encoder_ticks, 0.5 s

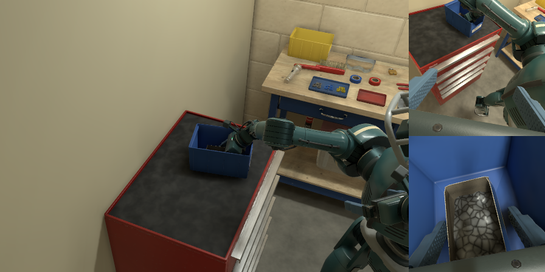R joints 113 6 121 114 131 55 -109, 389 -579 31, 55 -35 -76, -54 -84 -1, 87. L joints 95 37 -32 111 -54 90 1, 292 69 418, -4 -78 -62, -100 5 -1, 110. Torso joints 447. Camera 913 518 1153, -30 -71 -64, -93 37 2
3329,2111,3422,3348,3535,2670,808,87,3130,2470,1686,3313,1434,3077,2064,110,447

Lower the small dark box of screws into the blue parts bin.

3444,2056,3339,3397,3388,2668,883,90,3130,2471,1686,3314,1434,3077,2064,110,448
